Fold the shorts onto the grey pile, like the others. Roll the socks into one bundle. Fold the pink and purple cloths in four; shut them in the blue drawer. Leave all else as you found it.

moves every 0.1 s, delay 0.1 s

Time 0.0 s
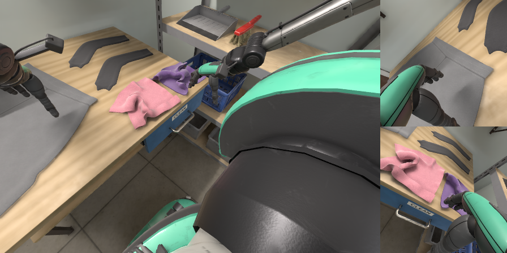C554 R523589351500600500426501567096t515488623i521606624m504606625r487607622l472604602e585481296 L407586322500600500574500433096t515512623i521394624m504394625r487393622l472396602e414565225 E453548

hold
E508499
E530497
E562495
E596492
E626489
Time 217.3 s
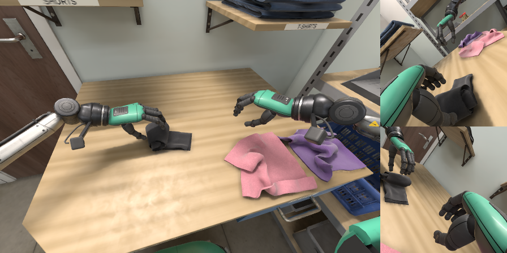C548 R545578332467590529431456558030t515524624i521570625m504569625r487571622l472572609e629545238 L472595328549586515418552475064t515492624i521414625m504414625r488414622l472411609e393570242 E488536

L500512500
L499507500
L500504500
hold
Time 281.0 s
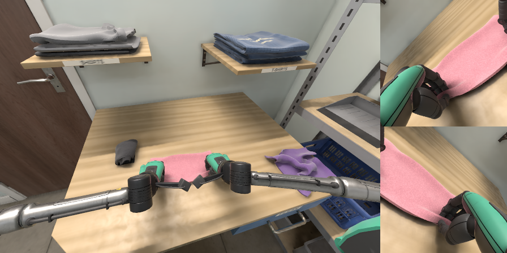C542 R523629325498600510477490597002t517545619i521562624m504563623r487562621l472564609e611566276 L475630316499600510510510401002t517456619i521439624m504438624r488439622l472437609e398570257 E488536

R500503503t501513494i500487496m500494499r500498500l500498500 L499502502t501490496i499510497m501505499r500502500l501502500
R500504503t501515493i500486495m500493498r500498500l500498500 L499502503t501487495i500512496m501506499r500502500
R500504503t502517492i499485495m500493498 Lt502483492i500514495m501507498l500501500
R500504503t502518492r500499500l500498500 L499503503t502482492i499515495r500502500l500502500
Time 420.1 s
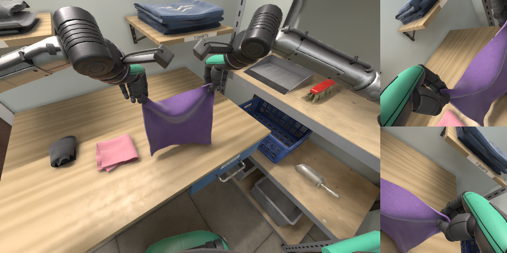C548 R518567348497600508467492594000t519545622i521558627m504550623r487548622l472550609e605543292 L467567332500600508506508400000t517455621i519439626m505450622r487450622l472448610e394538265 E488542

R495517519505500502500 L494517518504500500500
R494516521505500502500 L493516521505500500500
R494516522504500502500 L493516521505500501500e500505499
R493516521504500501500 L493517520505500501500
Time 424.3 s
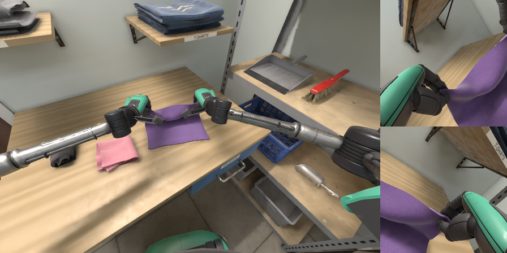C548 R510605373488588546477452585000t519545622i521558627m504551623r487548622l472550609e598565290 L458605360501588548499548412000t517454621i519439626m505450622r487450622l472448610e395562258 E488542

R506521479506500502500 L505521479506500500500e498513486
R504520480506500502500 L505519480506500500500
R504518481506500501500 L504518481506501500500
R504518481505500501500 L504518482505500499500
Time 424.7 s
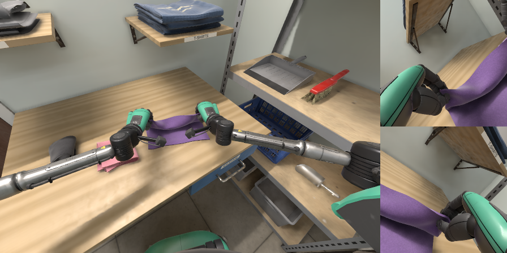C548 R512613365486583553479445581000t519545622i521558627m504551623r487548622l472550609e601570284 L460613352500583555499555417000t517454621i519439626m505450622r487450622l472448610e394568253 E488542

R504516483505500501500 L503516483505500499500
R503515484505500501500 L504515484505500500500
R503514486504500501500 L503514486505500500500
R502513487503500501500 L503512488504500500500
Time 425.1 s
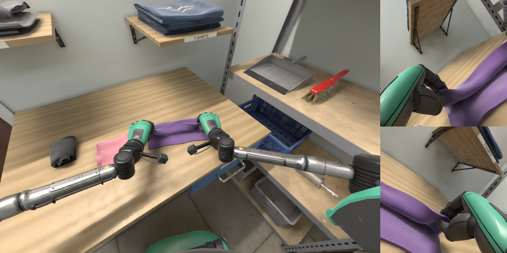C548 R514620357484579560480438576000t519545622i521558627m504551624r487548622l472550609e603574278 L462620345501579562498562421000t517454621i519439627m505450622r487450622l472448610e395575246 E488542

R502510491502500501500 L502509491
R501506494 L501506494501500500500
R501503497501500500500 L501503497
L500501498501500500500
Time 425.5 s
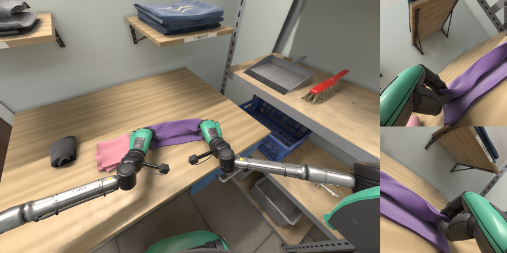C548 R515624354483577562480436574000t519545622i521558627m504551624r487548622l472550609e603575276 L462624342501577564499564423000t517454621i519439627m505450622r487450622l472448610e395576245 E488542

L500500499
hold
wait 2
R501499499 L500500499
R502499498 L500500498
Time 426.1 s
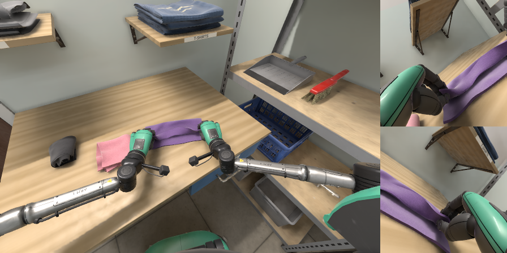C548 R515624354483577562480436574000t519545622i521558627m504551624r487548622l472550609e603576276 L462624341501576564498564424000t517454621i519439627m505450622r487450622l472448610e395577244 E488542

R504500497 L499500496
R505500497t500525487 L498499495t502477488
R505498497t499517492i499483493m500498499r500503500l500503500 L498497495499500500500t501485493i501518493m500501500r500497500l500497500
R503495497499500500500t497503499i500491497m500502501r500506500l499506500 L499495496t499499500i501510497m500496502r500494500l500495500
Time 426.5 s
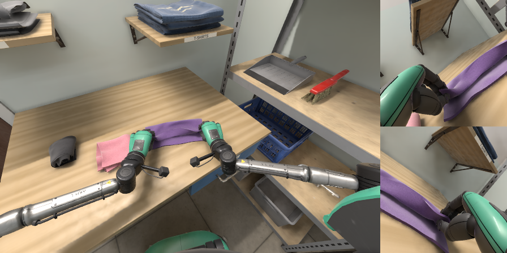C548 R516624353483577562480436574000t519546622i521558627m504551624r487548622l472550609e605575275 L462624340501577564498564423000t517454621i519439627m505449622r487450622l472448610e394576243 E488542

R502492496498500499500t496487502i500503498m500511501r500514500l500513500 L500492497498500500500t497515503i501498499m499487503r501491500l500487500e495494502
R502492496497500499500t495491502i500497498m500506501r500506500l501505500e505491503 L500492496497500500500t497511503i500503499m499492503r500494500l500495499e495493502
R502493495497500499500t496486502i500503498m500510501r500508500l500507500 L500493495497500500500t497516502i500497499m499488502r500492500l500492500e496494501
R501493495497500499500t499494501i500503500m500504501r500503500l500504500 L500494495497500500500t499506501i500499500m500498500r500496500l500498500
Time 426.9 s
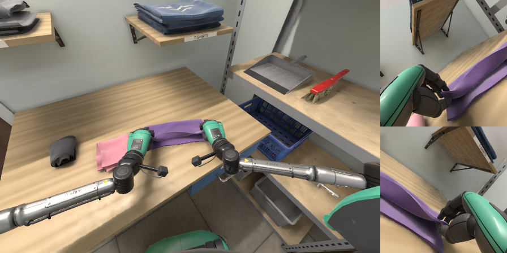C548 R518621351484579560480438576007t515536624i521558625m504558625r487559622l473559610e607571276 L462621338501579562499562421011t515465624i521440626m504440626r488441622l472439609e393574243 E488542

R501497493496500499500t500492500i500508500m500508500r500508500l500507500 L501496494496500500500t500507500i500493500m500494500r500492500l500492500
R502498494496500499500t500498500i500503501m500502500r500503500l500504500 L501497493496500500500t501500500i500498500m500500499r500497500l501498500
R502499493496500499500t500494500i500507501m500506500r500507500l500508500 L502499492496500500500t500505500i500494500m500494500r500493500l501493500
R502498493496500499500t500498500i500502500m500502500r500502500l500504500 L502499492496500500500t500501500i500499500m500499500r500499500l500498500
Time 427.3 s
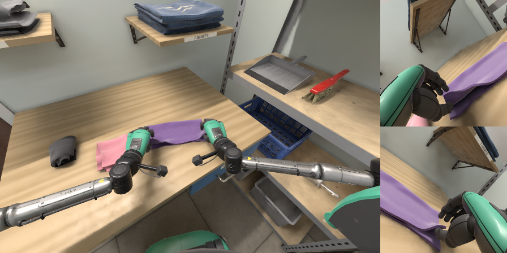C548 R518620349485581556479442579021t515529624i521564625m504565625r487565622l473566610e608570276 L462620336501581558499558419023t515472625i521435626m504435626r488434622l472432609e392573243 E488542

R502498492496500499500t500493500i500507500m500507500r500507500l500508500 L501499492495500501500t500506500i500494500m500494500r500494500l500493500
R503498492496500499500t500499500i500501500m500501500r500501500l500501500 L501498492495500501500t500501500i500499500m500499500r500499500l500499500
R503498492496500499500t500494500i500506500m500506500r500506500l500505500 L501498492496500500500t500506500i500494500m500494500r500494500l500494500
R502498493496500499500t500498500i500502500m500501500r500502500l500501500 L501498493496500500500t500501500i500499500m500499500r500499500l500499500
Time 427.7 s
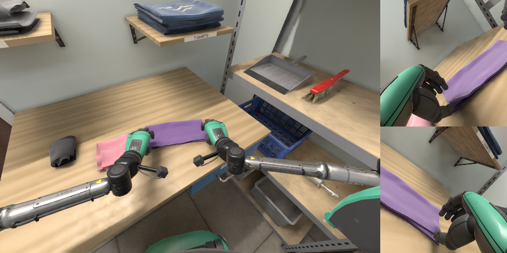C548 R519620345486584552478446582031t515524624i521570626m504570625r487571622l473573610e610568275 L463620332501585553498553415031t515476625i521430626m504430625r487430622l473427610e391572243 E488542

R502498494496500499500t500494500i500506500m500506500r500506500l500506500 L500498493496500500500t500506500i500494500m500494500r500494500l500495500
R502498494496500499500 L501497493496500500500
R503498495497500499500m500503500 L501498494497500500500
R502498496498500500500 L500499497
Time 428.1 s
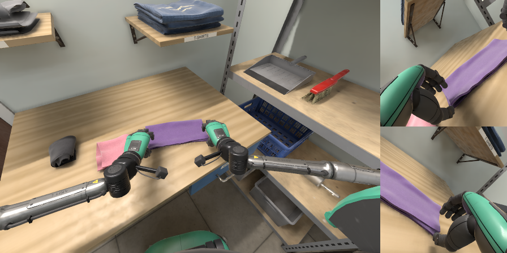C548 R520619343488587547477451584041t514519624i521575626m504575625r487576622l473578610e611566275 L463619329501587548498548413041t515481625i521425626m504425626r487424622l472423610e390570242 E488542

L500499498
hold
L500500500
hold
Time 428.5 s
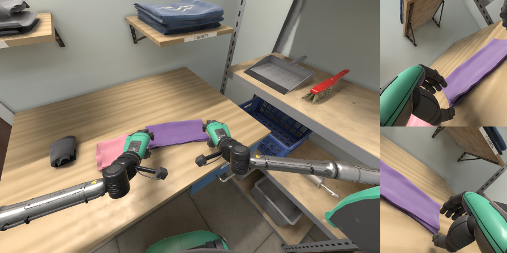C548 R521619342488588545477453585043t514518624i521576626m504576625r487577622l473579610e612566274 L463618328501588547498547412044t515482625i521424626m504424626r487423622l472422610e389570242 E488542

L500500500
R500498500499499499500 L500498499499500500500l500499500
R501495499497497499500 L499495497497500500500
R502490499495494498500 L496489494495500500500t500501500i500499500m500499500r500499500l500499500
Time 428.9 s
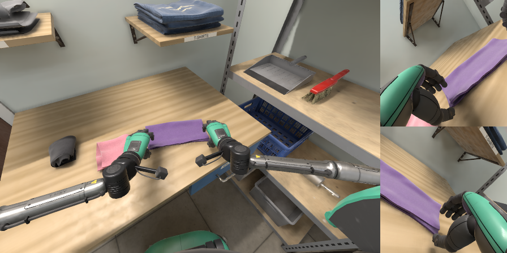C548 R521618341488589545476454585043t514518624i521576626m504576625r487577622l473579610e612564274 L463618328501588547498547412044t515482625i521424626m504424626r487423622l472422610e389570242 E488542

R503484498491490497500 L492482491492499500500
R503480499489487496500 L489478489490499500500t500502500i500499500r500499500l500499500e488479499
R502480500488486495500 L486477489489500501500
R500482501489485495500 L483479490490500501500i500498500m500499500r500499500l500498500
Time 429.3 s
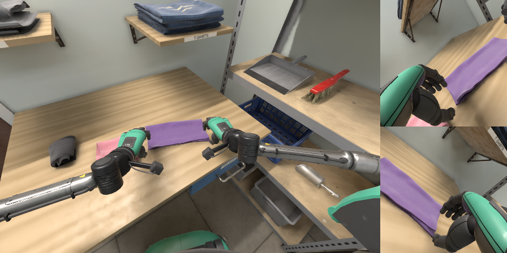C548 R522612340487594531462466586043t514518624i521576626m504576625r487577622l473579610e616555275 L460611324501593536499536407046t515484625i521423626m504423626r487422622l472421610e385562241 E488542

R496483501491483495500 L481479490492499500500
R491485501493482496500 L478481489493499500500t500501500m500498500r500498500l500498500
R486486501494482496500 L475482489494499500500
R482488502494482496500 L473483490494498500500t500502500i500499500m501498500r500498500l500499500
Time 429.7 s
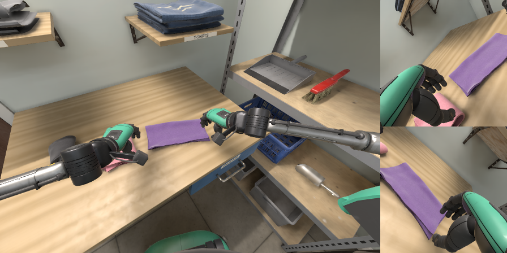C548 R519606340488598517441479578043t514518624i521576626m504576625r487577622l473579610e616550278 L452603319500597526500526403049t515485625i521421626m503421626r487421622l472418610e380554235 E488542

R478490503494482495500 L472484490494498500500
R480493503495485496500 L475487491495499500500i500499500m500499500l500499500
R484495502497489497500e488498516 L481492493496499500500
R491497501498494499500 L489495496
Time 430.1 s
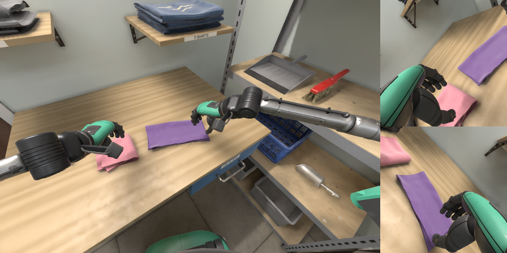C548 R513603341491599508425488565043t514518624i521576626m504576625r487577622l473579610e611551284 L442598315500598519502519402051t514486625i521420626m504420626r487420622l472418610e377548228 E488542

R496498501499497500500
hold
hold
hold
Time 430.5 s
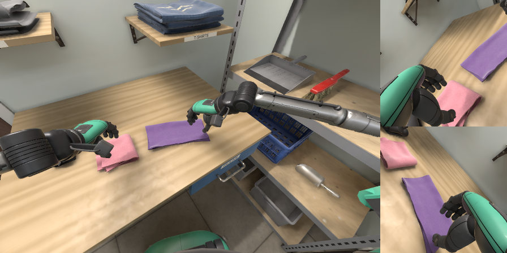C548 R510602341492599506421490560043t514518624i521576626m504576625r487577622l473579610e609550287 L439597314500598518503518402051t514486625i521420626m504420626r487419622l472417610e376546225 E488542

R495500499500498500500 L498499499
R489500500500495499500 L496499498t500501500i500499500m500499500r500499500l500499500
R478501501500490498500 L492497496
R470502502500486498500 L489496495499499500500t501502500i500498500r500499500
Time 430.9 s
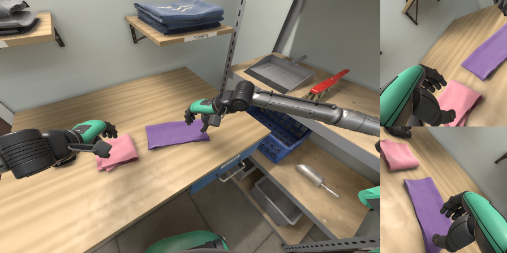C548 R506602342492600505417491555043t514518624i521576626m504576625r487577622l473579610e606552290 L438597313500598517503517402053t514487625i521420626m504419626r487419622l472416610e375545223 E488542

R465504503499483498500 L486495494r500499500
R464505504499482498500 L485496494m500499500r500499500l500499500
R464506503499482498500 L484496494500499500500t500501500r500499500
R465507503500482499500 L485496494i500499500m500499500r500499500
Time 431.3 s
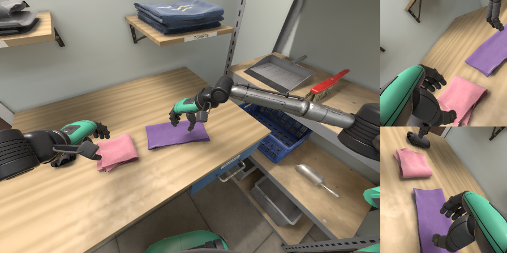C548 R493604342494600503407494536043t514518624i521576626m504576625r487577622l473579610e597554296 L433595311499599517504517401055t515488625i521418626m504418626r487418622l472415610e375543219 E488542

R466508504500483499500 L485496494499499500500m500499500r500499500
R467509505500483498500 L484496494499499500500t500501500i500498500m500498500r500498500l500499500
R466511505500483498500 L482496494
R466513505500483498500 L481496494499499500500t500502500i500498500m500498500r500498500l501498500
